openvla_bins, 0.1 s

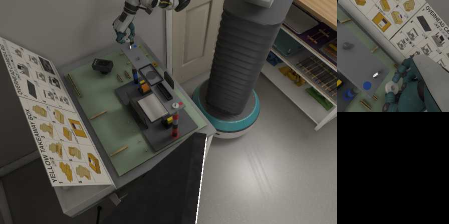R -199 -339 1210, 1 53 85, -72 59 -36, 10, tips 18 28 107, 18 63 108, 6 45 65, -10 42 57, -22 41 52. Base. Camera 1948, -1 -53 -85

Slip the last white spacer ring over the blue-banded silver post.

131 133 121 128 127 126 0 128 128 128 128 128 128 128 128 128 128 128 128 128 128 128 128 128 128
